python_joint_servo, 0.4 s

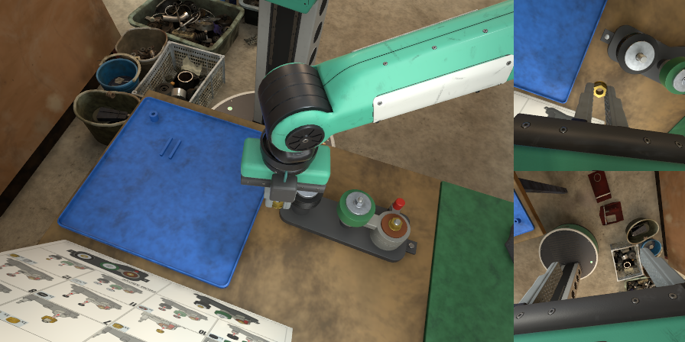R joints 117 76 -84 123 -66 113 -128, 398 -380 1161, 0 0 -100, 0 -100 0, 110. L joints 117 45 -124 107 -75 72 74, 567 250 971, 0 0 -100, -35 93 0, 16. Torso joints 605. Camera 822 317 1472, -48 -20 -85, -45 89 4
right.servo_j([2.042, 1.330, -1.464, 2.140, -1.144, 1.970, -2.238])
right.gripper.move(0.110)
left.servo_j([2.047, 0.789, -2.160, 1.860, -1.315, 1.259, 1.296])
left.gripper.move(0.016)
torso.move(0.605)

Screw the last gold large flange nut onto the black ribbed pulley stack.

right.servo_j([2.041, 1.329, -1.465, 2.140, -1.145, 1.969, -2.237])
left.servo_j([2.091, 0.855, -2.159, 1.940, -1.320, 1.293, 1.907])
left.gripper.move(0.000)
